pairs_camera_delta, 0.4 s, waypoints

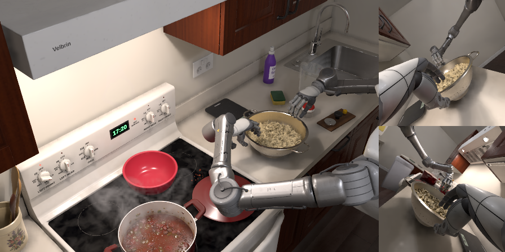R 503 -51 1940, -39 87 29, -71 -9 -70, 49, tips 13 18 134, 25 83 135, 6 83 135, -11 85 131. L 265 55 1802, 41 52 75, -69 71 -11, 50, tips 13 -18 134, 25 -84 135, 7 -84 135, -11 -84 131. Base. Camera 1248, -1 -80 -60

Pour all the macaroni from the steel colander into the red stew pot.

R: position x=-15 y=+32 z=+10 grip=+1 thumb thumb_x=+0 thumb_y=+0 thumb_z=+0 index index_x=+0 index_y=+0 index_z=+0 middle middle_x=+0 middle_y=+0 middle_z=+0 ring ring_x=+0 ring_y=+0 ring_z=+0 | L: position x=+13 y=+18 z=+27 grip=+1 thumb thumb_x=+0 thumb_y=+0 thumb_z=+0 index index_x=+0 index_y=+0 index_z=+0 middle middle_x=+0 middle_y=+0 middle_z=+0 ring ring_x=+0 ring_y=+0 ring_z=+0
